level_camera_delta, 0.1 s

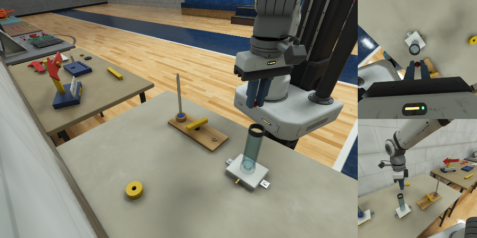R 169 261 389, -1 100 0, -98 -1 -20, 15. Base. Camera 519, -4 61 79, 100 7 0

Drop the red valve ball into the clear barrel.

R510493481500500500497 B500500500
